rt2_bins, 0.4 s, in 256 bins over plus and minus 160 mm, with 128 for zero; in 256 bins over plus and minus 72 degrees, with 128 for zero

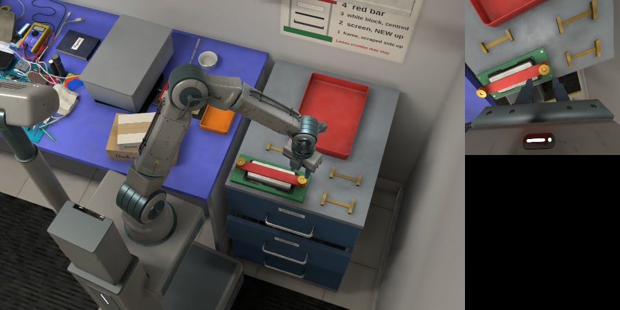R 382 -363 126, 0 -1 -100, -19 -98 1, 40. Base. Camera -461 -603 1689, 44 25 -86, 43 -90 -4

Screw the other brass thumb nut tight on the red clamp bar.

0 118 139 166 128 128 128 163 128 128 128
